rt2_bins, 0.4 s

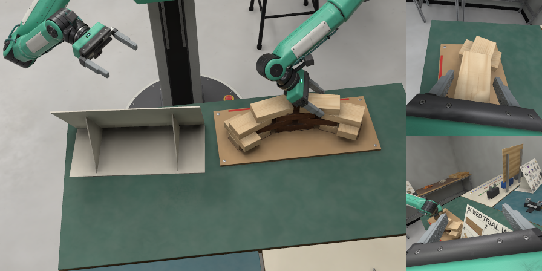R 506 -163 370, 66 73 -15, 74 -67 -4, 110. L 532 413 112, 19 72 -67, 97 -26 0, 79. Base. Camera 1701 -15 1516, -62 3 -79, 12 99 -5

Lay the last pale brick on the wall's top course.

0 128 128 128 128 128 128 0 126 122 140 128 128 128 0 128 128 128
